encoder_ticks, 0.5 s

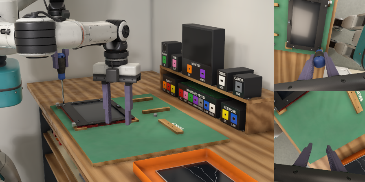R joints 101 71 -103 116 -88 86 -11, 395 -332 98, 0 0 -100, 82 -57 0, 50. L joints 117 38 -97 133 -67 83 25, 288 117 187, 0 0 -100, -92 -39 0, 31. Torso joints 333. Base. Camera 112 -1463 489, 28 93 -25, 96 -29 -2
3198,2857,877,3372,1046,3029,1928,50,3381,2482,948,3556,1280,2998,2327,31,333,0,0,2048

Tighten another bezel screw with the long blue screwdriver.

3198,2856,877,3371,1046,3029,1927,50,3293,2486,1025,3553,1243,3058,1594,0,333,0,0,2048
